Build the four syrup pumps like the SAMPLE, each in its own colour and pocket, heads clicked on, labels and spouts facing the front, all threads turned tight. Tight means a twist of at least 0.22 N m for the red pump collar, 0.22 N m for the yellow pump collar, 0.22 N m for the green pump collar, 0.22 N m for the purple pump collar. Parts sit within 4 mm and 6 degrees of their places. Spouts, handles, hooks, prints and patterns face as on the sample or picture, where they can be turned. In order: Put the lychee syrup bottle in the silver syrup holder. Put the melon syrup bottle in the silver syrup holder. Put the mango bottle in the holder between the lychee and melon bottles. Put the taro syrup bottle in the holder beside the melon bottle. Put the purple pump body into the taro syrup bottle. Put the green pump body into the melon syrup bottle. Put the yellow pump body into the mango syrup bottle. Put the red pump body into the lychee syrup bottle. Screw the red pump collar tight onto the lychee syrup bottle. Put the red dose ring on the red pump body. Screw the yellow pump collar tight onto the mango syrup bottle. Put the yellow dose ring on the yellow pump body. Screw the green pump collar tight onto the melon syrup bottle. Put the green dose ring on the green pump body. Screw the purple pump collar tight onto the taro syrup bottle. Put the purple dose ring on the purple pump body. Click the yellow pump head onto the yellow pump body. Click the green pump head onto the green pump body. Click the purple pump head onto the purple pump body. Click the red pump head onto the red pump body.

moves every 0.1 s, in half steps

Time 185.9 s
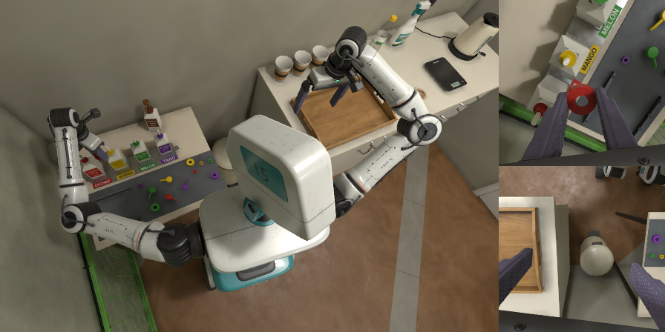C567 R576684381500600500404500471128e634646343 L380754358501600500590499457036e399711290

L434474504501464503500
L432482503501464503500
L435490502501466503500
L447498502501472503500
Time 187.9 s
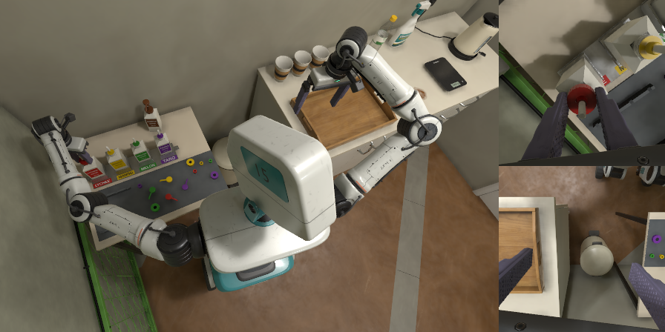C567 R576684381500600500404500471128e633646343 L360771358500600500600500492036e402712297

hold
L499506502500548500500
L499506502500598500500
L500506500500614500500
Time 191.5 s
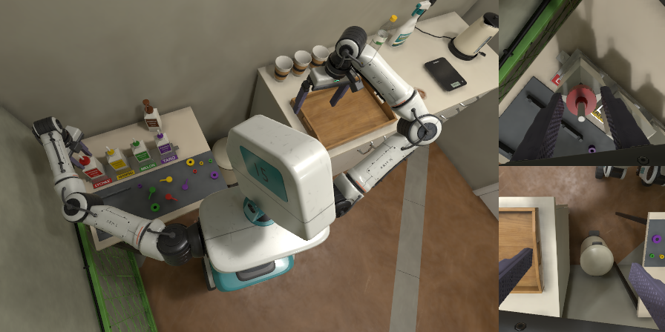C567 R576684381500600500404500471128e634646343 L360772359500600500514500599050e401708295

L500502500500382500500e499498502
L500502500500382500500
L498498499500382500500
L500500500501382498500
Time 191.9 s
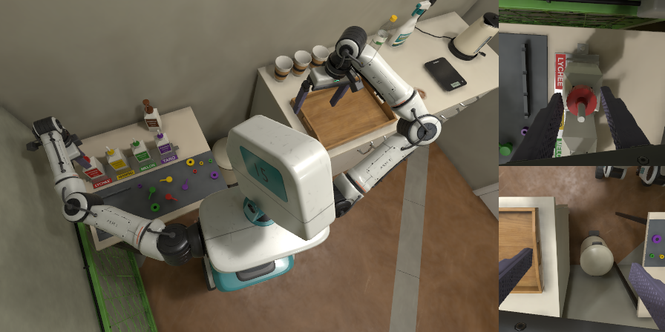C567 R576684381500600500404500471128e633646343 L360772359500600500431500572050e401708295

L500500500500382500500
L502500501500384500500
L502500501500384500500
L500500500500382500500e500498504
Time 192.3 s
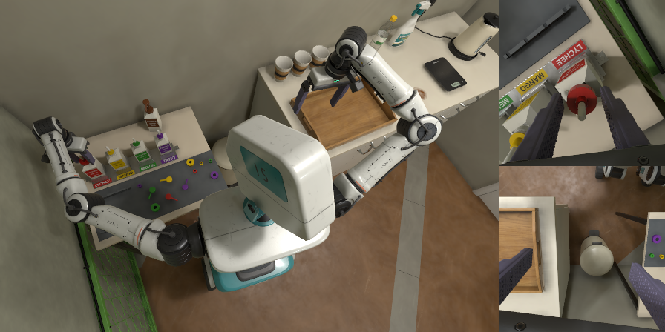C567 R576684381500600500404500471128e633646343 L360772359500600500400500491050e401710296

L498502499500382500500
L498500499500382500500
L501500498501382498500
L503500499501384498500
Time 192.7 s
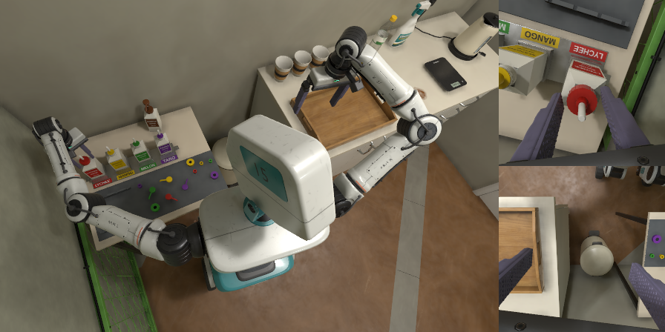C567 R576684381500600500404500471128e634646343 L360773358500600500445500416050e401710296

L500500500500384500500
L499500502500382500500e501500503
L500500500500382500500
L500500500500382500500
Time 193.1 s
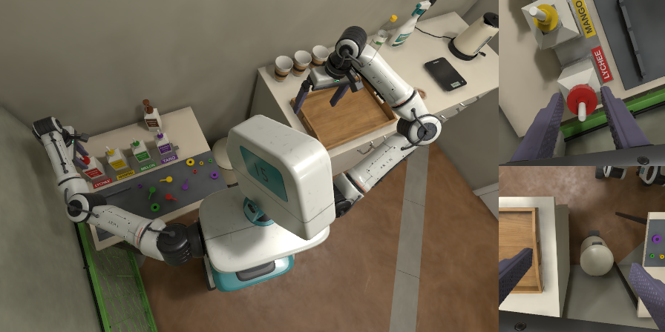C567 R576684381500600500404500471128e634646343 L360772359500600500531500405050e402711296

L500500500500384500500
L500500500500384500500
L500500500500390500479
L500500500500432500500
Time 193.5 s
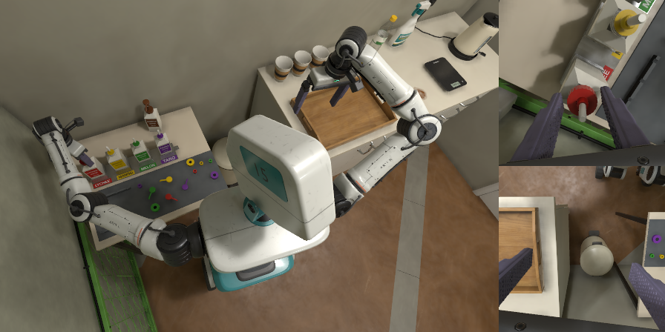C567 R576684381500600500404500471128e634646343 L360772359500600500591500458050e402713297

L500500500500478500500
hold
L500500500500500500500
hold
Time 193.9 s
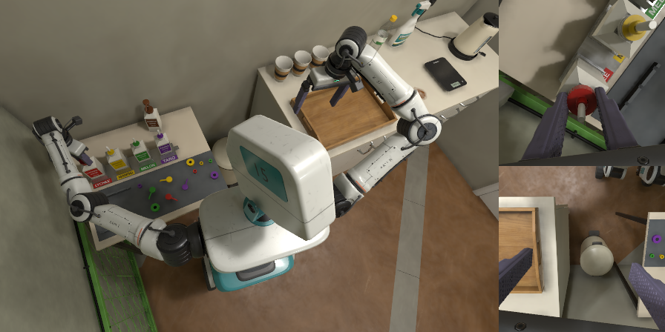C567 R576684381500600500404500471128e634646343 L360772359500600500592500462036e402713297

L500500500500508500500
L500500500500548500492e496492495
L500500500501592498500
L500500500501612498500
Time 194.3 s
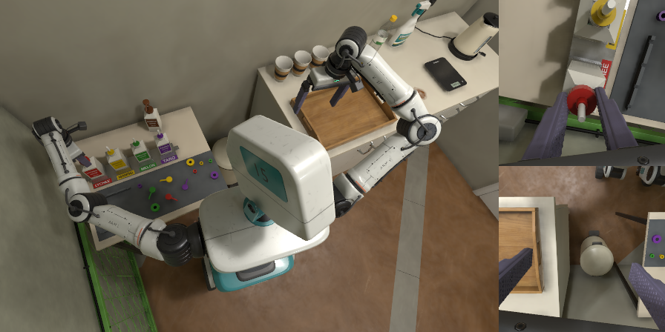C567 R576684381500600500404500471128e633646343 L360772358500600500565500424036e402712296

L502502501500614500500
L502502501500614500500
L500500500500616500500
L500500500500616500500
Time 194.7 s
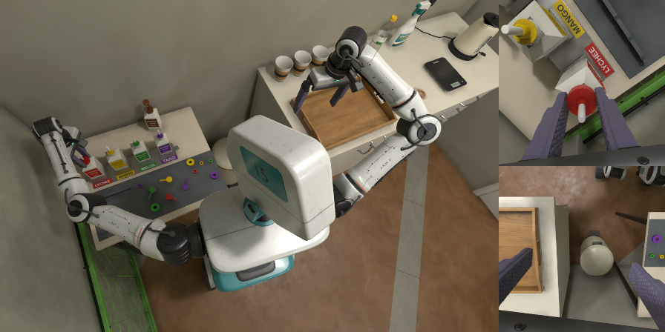C567 R576684381500600500404500471128e633646343 L360773359500600500483500402036e402711296

L500500500500614500500e497490498
L500500500500614500500
L500500500500616500500
L500500500500616500500
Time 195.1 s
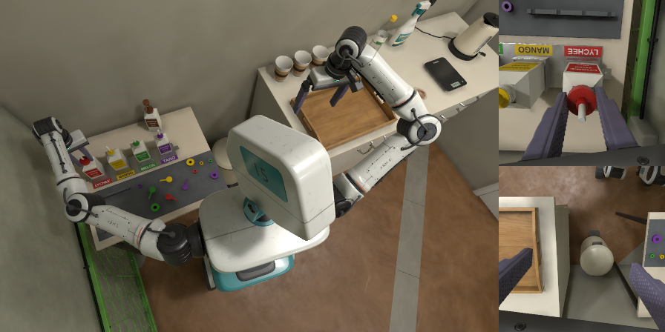C567 R576684381500600500404500471128e633646343 L360773358500600500413500451036e401710296

L500500500500614500500
L500500500500614500500
L500500500500614500500
L499500502500616500500
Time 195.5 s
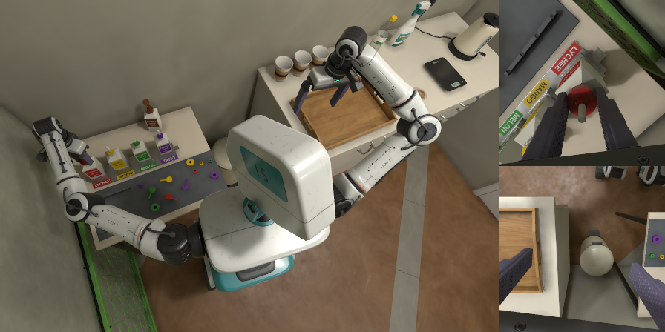C567 R576684381500600500404500471128e633646343 L360773358500600500406500535036e401709296

L499500502500616500500e499490497
L500500500502614501500
L500502500502614501500
L499500502500616500500
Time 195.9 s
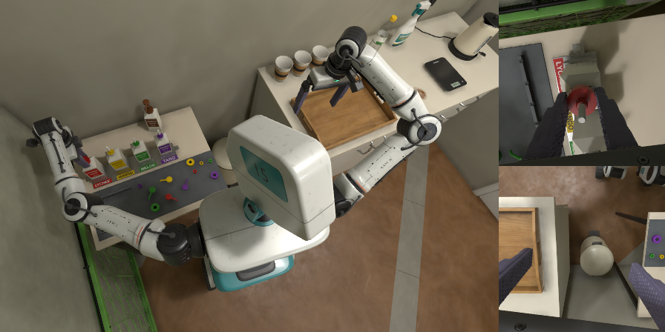C567 R576684381500600500404500471128e634646343 L360773358500600500467500594036e401708295

L499500502500616500500
L499500502502614501500
L500500500502608501500
L502500501500570500500
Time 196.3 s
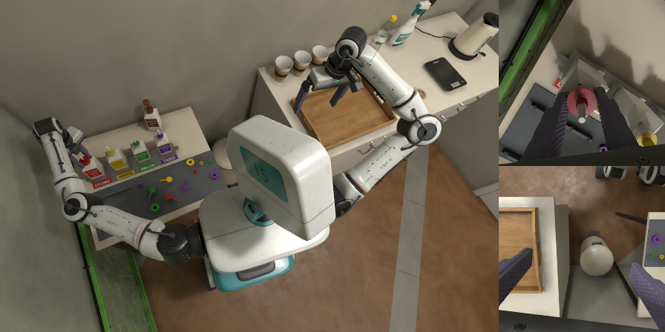C567 R576684381500600500404500471128e634646343 L360773358500600500544500590036e401708295

L502502501500526500500
hold
hold
L500500500500502500515
hold
